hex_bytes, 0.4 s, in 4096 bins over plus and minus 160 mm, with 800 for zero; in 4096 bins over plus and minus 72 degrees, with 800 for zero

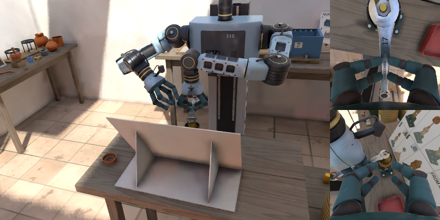R -21 506 946, 61 67 -43, -57 0 -82, 30, tips 19 -23 131, 19 23 131, -19 23 131, -19 -23 131. L 67 574 985, 0 100 -1, -99 0 16, 8, tips 19 12 109, 19 -12 109, -19 -12 109, -19 11 109. Base. Camera 1503, -4 50 87, 100 9 0

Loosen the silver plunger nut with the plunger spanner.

7FA8047FD7FB801805B7E8007E58038008117FF8008117FF8007EF7FF7FA80280A800800800FFF800800800800800800800800800800800800800800800
